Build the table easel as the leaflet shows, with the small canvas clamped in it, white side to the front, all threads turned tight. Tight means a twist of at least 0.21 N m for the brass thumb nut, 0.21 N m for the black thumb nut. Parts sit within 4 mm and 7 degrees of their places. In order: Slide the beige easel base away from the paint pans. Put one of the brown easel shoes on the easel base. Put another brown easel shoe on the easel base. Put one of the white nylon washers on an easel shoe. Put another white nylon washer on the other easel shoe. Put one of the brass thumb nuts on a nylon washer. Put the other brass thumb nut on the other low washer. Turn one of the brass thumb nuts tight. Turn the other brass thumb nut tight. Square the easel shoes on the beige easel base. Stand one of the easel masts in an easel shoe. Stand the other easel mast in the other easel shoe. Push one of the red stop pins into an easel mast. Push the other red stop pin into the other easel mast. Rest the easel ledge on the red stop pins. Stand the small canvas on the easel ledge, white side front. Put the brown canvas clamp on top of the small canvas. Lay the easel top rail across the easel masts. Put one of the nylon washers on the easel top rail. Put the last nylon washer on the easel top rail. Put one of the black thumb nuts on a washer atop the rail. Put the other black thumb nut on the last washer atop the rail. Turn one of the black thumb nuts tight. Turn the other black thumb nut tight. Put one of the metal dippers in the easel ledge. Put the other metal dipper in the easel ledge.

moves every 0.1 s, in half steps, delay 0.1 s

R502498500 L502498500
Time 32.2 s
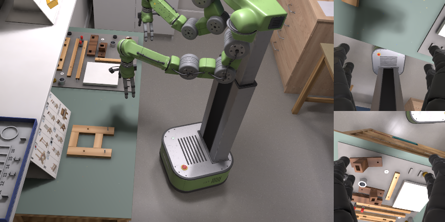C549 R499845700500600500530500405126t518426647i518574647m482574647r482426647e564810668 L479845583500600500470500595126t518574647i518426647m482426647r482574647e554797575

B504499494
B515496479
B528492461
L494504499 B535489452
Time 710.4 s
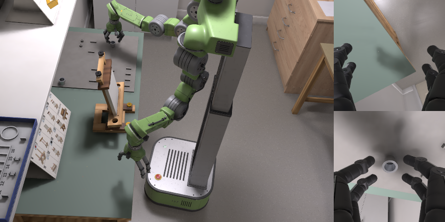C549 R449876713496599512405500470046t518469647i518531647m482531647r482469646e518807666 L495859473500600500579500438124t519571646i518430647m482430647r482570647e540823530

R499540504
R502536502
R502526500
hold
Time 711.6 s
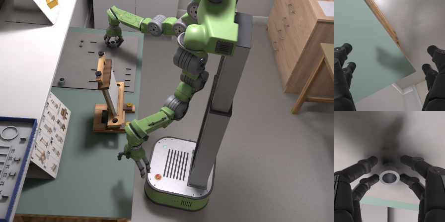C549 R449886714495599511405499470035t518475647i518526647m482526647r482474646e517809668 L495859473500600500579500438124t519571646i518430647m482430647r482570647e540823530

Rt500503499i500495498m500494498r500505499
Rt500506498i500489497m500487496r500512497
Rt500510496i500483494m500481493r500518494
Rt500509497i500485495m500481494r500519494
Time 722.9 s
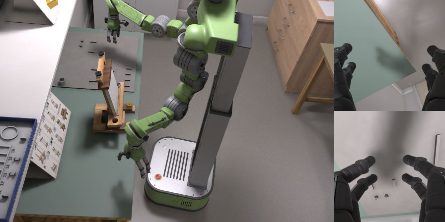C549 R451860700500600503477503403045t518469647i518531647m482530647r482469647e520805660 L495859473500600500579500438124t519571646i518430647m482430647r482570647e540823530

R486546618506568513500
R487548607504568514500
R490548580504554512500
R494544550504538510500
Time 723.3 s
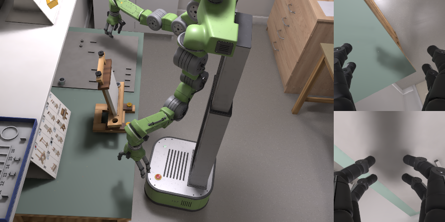C549 R448870724494600507434502425045t518469647i518531647m482530647r482469647e515803673 L495859473500600500579500438124t519571646i518430647m482430647r482570647e540823530

R497528521503520508500
hold
hold
hold
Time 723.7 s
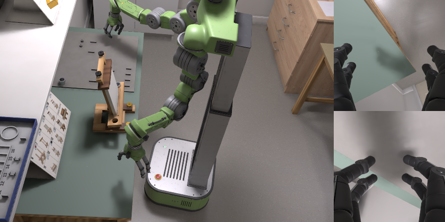C549 R448875728492599509425500434045t518469647i518531647m482530647r482469647e514803676 L495859473500600500579500438124t519571646i518430647m482430647r482570647e540823530

R500498498500500500500
hold
B500500503
B500500512
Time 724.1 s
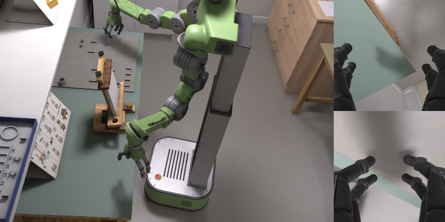C549 R447875728492599509425500434045t518469647i518531647m482530647r482469647e514803676 L495859473500600500579500438124t519571646i518430647m482430647r482570647e540823530

B500500526
B499500539
B499500551
B499500561
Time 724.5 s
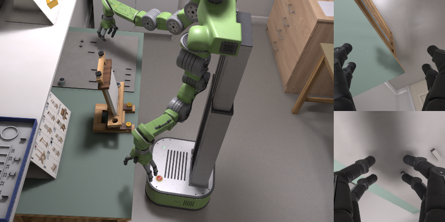C549 R436875717491599509431500428045t518469647i518531647m482530647r482469647e508803672 L505859466500600500584500445124t519571646i518430647m482430647r482570647e544823527

B499500569
B499500574
B499501577
B499501578
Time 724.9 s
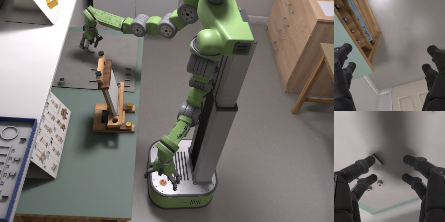C549 R412875685490599507447500415045t518469647i518531647m482530647r482469647e493803657 L531859454500600500593500463124t519571646i518430647m482430647r482570647e556823522

B499500574
B499500570
B499500563
B499500553
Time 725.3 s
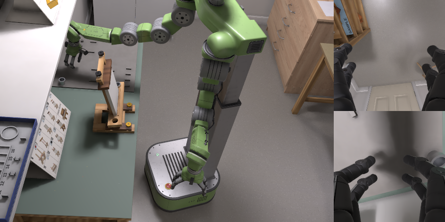C549 R395875647488599504467500406045t518469647i518531647m482530647r482469647e480803637 L561859447500600500599500484124t519571646i518430647m482430647r482570647e571823519

B499500541
B499501529
B500500515
hold
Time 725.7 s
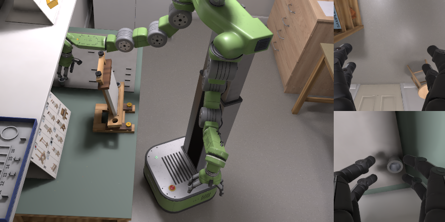C549 R390875627488599503477500403045t518469647i518531647m482531647r482469647e474803624 L577859446500600500600500495124t519571646i518430647m482430647r482570647e580823518

hold
hold
hold
hold
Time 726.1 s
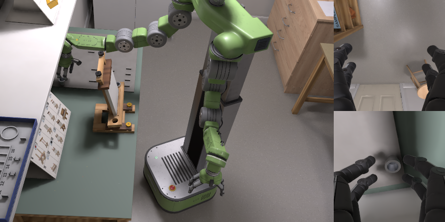C549 R390875627488599503477500403045t518469647i518531647m482530647r482469647e474803623 L576859446500600500600500495124t519571646i518430647m482430647r482570647e580823518

hold
R503498504
R503498508
hold
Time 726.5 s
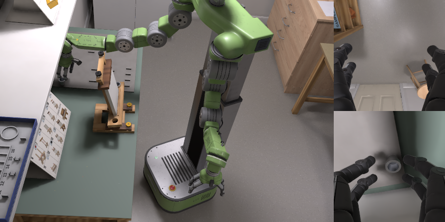C549 R390875627488599503477500403045t518469647i518531647m482530647r482469647e474803623 L577859446500600500600500495124t519571646i518430647m482430647r482570647e580823518

hold
hold
R502498500
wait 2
R504498497
hold
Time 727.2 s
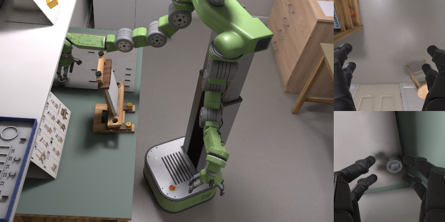C549 R390875627488599503477500403045t518469647i518531647m482530647r482469647e474803623 L577859446500600500600500495124t519571646i518430647m482430647r482570647e580823518

hold
hold
R495512495
R490526489
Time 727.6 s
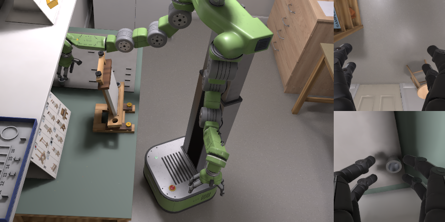C549 R390875627488599503477500403045t518469647i518531647m482530647r482469647e474803623 L577859446500600500600500495124t519571646i518430647m482430647r482570647e580823518

R492536489
R497540492
R500536498
R502526500
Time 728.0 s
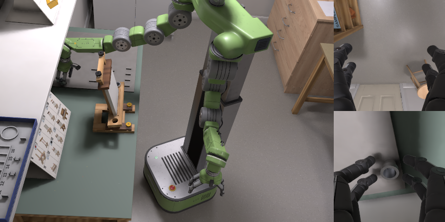C549 R388883625488599503477500403045t518469647i518531647m482530647r482469647e471801622 L576859446500600500600500495124t519571646i518430647m482430647r482570647e580823518

R502512502
hold
hold
Rt500504500i500497500m500497500r500503500
Rt500506500i500495500m500495500r500505500
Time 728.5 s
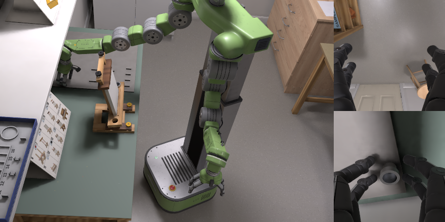C549 R388886625488599503477500403045t518469647i518531647m482530647r482469647e469801622 L577859446500600500600500495124t519571646i518430647m482430647r482570647e580823519

Rt500506500i500494500m500495500r500505500
Rt500505500i500495500m500495500r500505500
Ri500495500m500495500r500505500
Rt500504499i500495499m500495499r500505499
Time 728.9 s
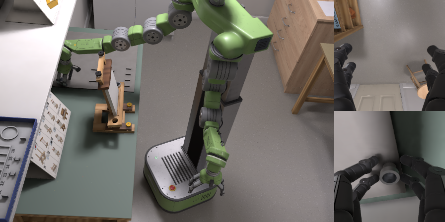C549 R388886625488599503477500403034t518476647i518525647m482526647r482474647e469801622 L577859446500600500600500495124t519571646i518430647m482430647r482570647e580823518

Rt500507497i500490496m500489496r500511496
Rt501500500i500499500m500497500r500504500
Rt500498501m500496500r500504500
Rr500504500
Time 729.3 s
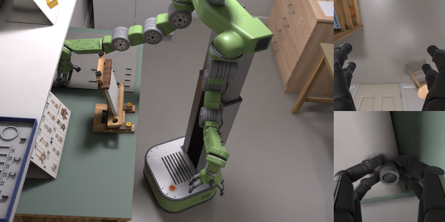C549 R388886625488599503477500403020t518481645i518518645m482525647r482475646e469801622 L577859446500600500600500495124t519571646i518430647m482430647r482570647e580823518

Rm500495499r500506499
Rm500494499
R502492500r500507499
R502482500m500493499
R502474502m500493498r500508499
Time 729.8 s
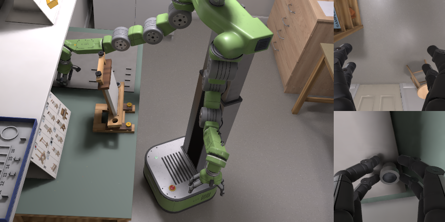C549 R388885625488599503477500403027t518478647i518521647m482525648r482475647e470801622 L577859446500600500600500495124t519571646i518430647m482430647r482570647e580823518

R504474501m500492498r500508498
R504482501
R504492499m500491497r500509497
hold
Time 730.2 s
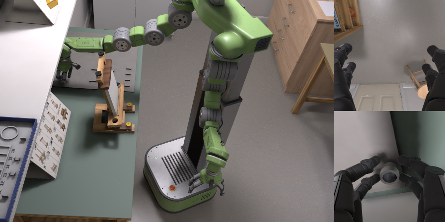C549 R388881625488599503477500403027t518478647i518521647m482525648r482475648e471802622 L577859446500600500600500495124t519571646i518430647m482430647r482570647e580823518

Rm500490497r500510497
Rm500490497
Rm500489497r500511497 B500501499
B501506490
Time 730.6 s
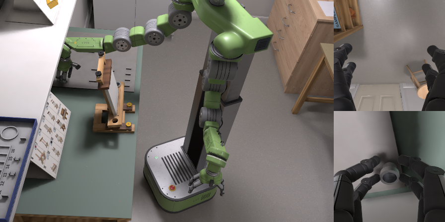C549 R388881625488599503477500403027t518478647i518521647m482525647r482476647e471802622 L576859446500600500600500495124t519571646i518430647m482430647r482570647e580823518

B502515474
Rm500488496r500512496 B503525457
B504534444
Rm500487496r500513496 B505538436
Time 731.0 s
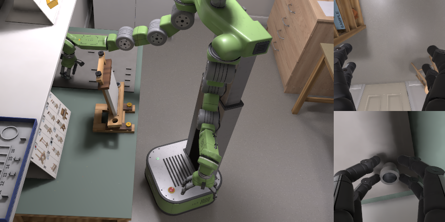C549 R394881635488599504469500405028t518478647i518521647m482524647r482476647e476802624 L566859441500600499599500486124t519571646i518430647m482430647r482570647e577823513

Rr500513496 B506539434
Rm500486496 B505536440
Rr500514496 B504530451
B503520466
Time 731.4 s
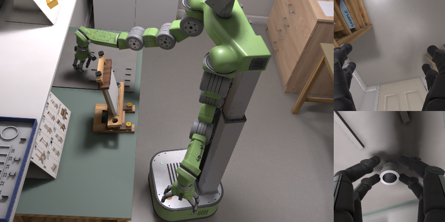C549 R411880651489599506452500412028t518478647i518521647m482524647r482476647e489802627 L545860428500600500595500469124t519571646i518430647m482430647r482570647e568823499

Rm500485496r500515495 B502509483
B499506488
B497512478
Rm500484495r500516495 B495523459
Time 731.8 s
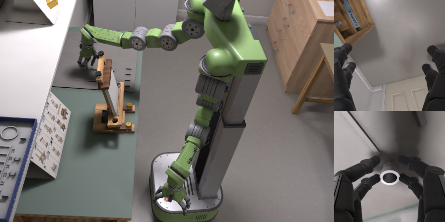C549 R416881657490599507447500415028t518478647i518521647m482524647r482476647e494802627 L537859427500600500593500463124t519571646i518430647m482430647r482570647e564823494

Rm500483495 B494533444
B493538437
Rr500516495 B493540435
Rm500482495r500517495 B493537439
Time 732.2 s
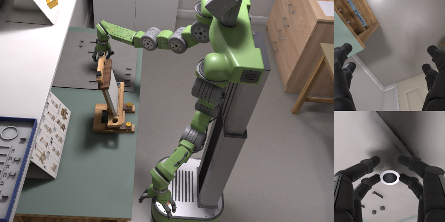C549 R439880669491599508434500425028t518478647i518521647m482524647r482476647e509802628 L520859422500600500586500448124t519571646i518430647m482430647r482570647e558823485

B495530449
B497520465
Rm500481494r500518495 B499509483
Rr500518494
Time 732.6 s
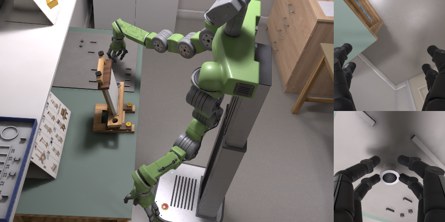C549 R458880676492599510424500434028t518478647i518521647m482524647r482476647e523801626 L505860420500600500578500437124t519571646i518430647m482430647r482570647e551823477

Rm500481494r500519494
Rm500480494
hold
Rm500480493r500520494
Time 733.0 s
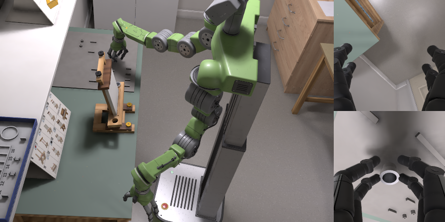C549 R458881677492599509424500435028t518478647i518521647m482524647r482476647e524802626 L505859422500600500578500437124t519571646i518430647m482430647r482570647e551823477

hold
Rm500479493r500521493
hold
hold
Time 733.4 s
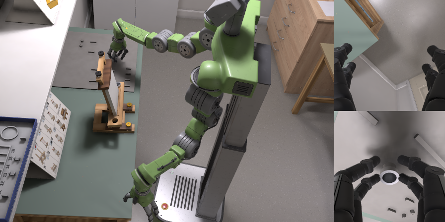C549 R458881676492599510424500435028t518478647i518521647m482524647r482476647e524802626 L505859421500600500578500437124t519571646i518430647m482430647r482570647e551823477

Rm500479492r500522492
hold
Rm500478492
R502496488500504502500r500523492
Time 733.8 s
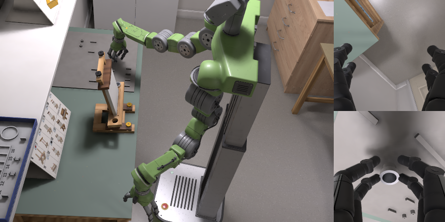C549 R458881677492599509424500435028t518478647i518521647m482523647r482476647e524802626 L505859421500600500578500437124t519571646i518430647m482430647r482570647e551823477

R502496463499510504500
R506490432497518509500
R511480403496526513500r500524491
R520468385496530515500m500477491
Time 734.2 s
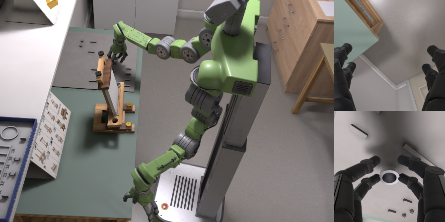C549 R458879667489599509419496442028t518478647i518521647m482523647r482476647e528808620 L505859421500600500578500437124t519571646i518430647m482430647r482570647e551823477

R530458380494528515500
R536452383492524515500r500525491
R541448388492522515500
R548446393490520516500
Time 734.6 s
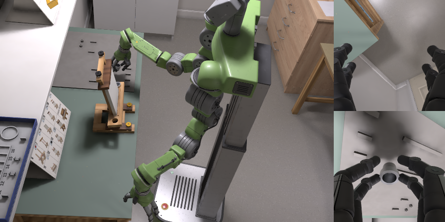C549 R464870643479597509410484459028t518478647i518521647m482523647r482476647e543820604 L505859421500600500578500437124t519571646i518430647m482430647r482570647e551823477

R553442397488516514500r500526490
R551440397490514514500m500476491
R540438394492512513500
R530436392496512513500r500527490
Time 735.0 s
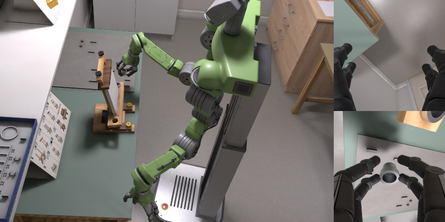C549 R474858621469595507408472471028t518478647i518521647m482523647r482476647e560825592 L505859421500600500578500437124t519571646i518430647m482430647r482570647e551823477

R519436390498512510500m500476490r500527489
R513440387500510510500
R510446383500508512500m500475490r500528489
R509456379500504512500
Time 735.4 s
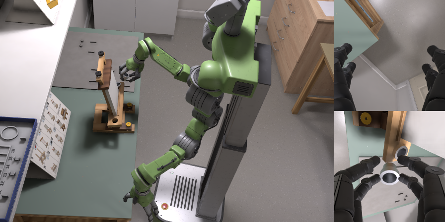C549 R478845597462592509409464479028t518478647i518521647m482524647r482476647e569825586 L505859421500600500578500437124t519571646i518430647m482430647r482570647e551823477

R507470375497500509500r500528489
R505488376499496506500
R504506372501490504500m500474490e492500485
R506516371502486502500e489500481
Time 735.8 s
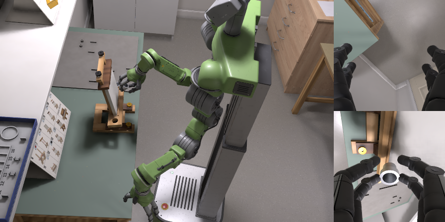C549 R479840571456589509412458478028t518478647i518521647m482524647r482476647e570825583 L505859421500600500578500437124t519571646i518430647m482430647r482570647e551823477

R512518373502486502500r500529488e486500478
R511518375502488500500m500474489e477500469
R499524377499494494500m500473489e459494456
R476528386495506483500
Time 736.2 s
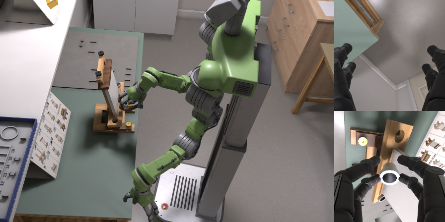C549 R481844544455589508414459470028t518478647i518521647m482524647r482476647e567825578 L505859421500600500578500437124t519571646i518430647m482430647r482570647e551823477

R443528406493520467500r500530488
R422524431495528454500
R427514471499528441500
R446506504503522439500m500472489r500530487
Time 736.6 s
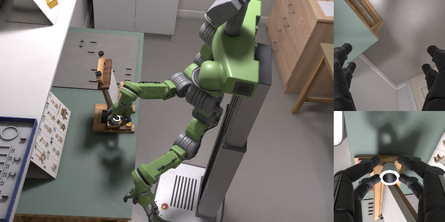C549 R470851526481598511403483485028t518478647i518521647m482524647r482477647e546816562 L505859421500600500578500437124t519571646i518430647m482430647r482570647e551823477

R473494524502516447500r500531487
R496488527500510464500m500472488
R505488519497506482500
Rm500471488
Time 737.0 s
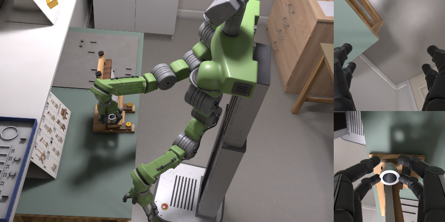C549 R465850530517598513402517496028t518478647i518522647m482524647r482477647e524799557 L505860421500600500578500437124t519571646i518430647m482430647r482570647e551823478

R504496501500500500500
Rr500532487
hold
R500500502m500470488r500532486
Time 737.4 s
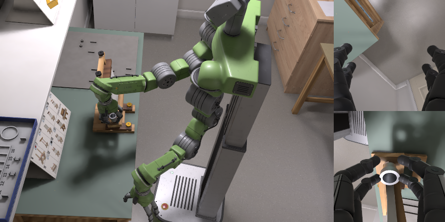C549 R466850530518598513402518496028t518478647i518522647m482524647r482477647e523797557 L505859421500600500578500437124t519571646i518430647m482430647r482570647e551823477

hold
hold
Rm500470487r500532486
Rm500469487
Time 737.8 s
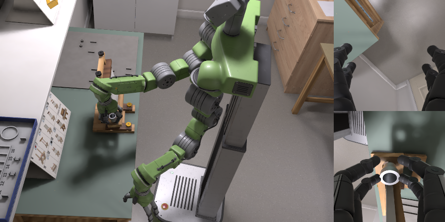C549 R465850530517598513402518496028t518478647i518522647m482524647r482477647e523797557 L505859421500600500578500437124t519571646i518430647m482430647r482570647e551823477

Rr500533486
R503500504
R507510509498500500500e505506507
R510518515498502500500m500468486r500533485e510514511
R508516513e507514509
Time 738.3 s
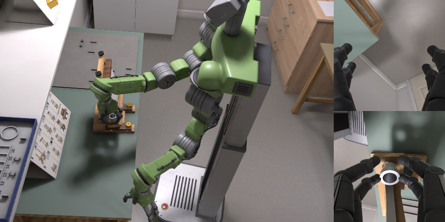C549 R466851531518598513402518496028t518478647i518522647m482524647r482477647e524798558 L505860421500600500578500437124t519571646i518430647m482430647r482570647e551823477

R507514507e505510503
R505514503
R506518501r500534485
R506518501m500467486
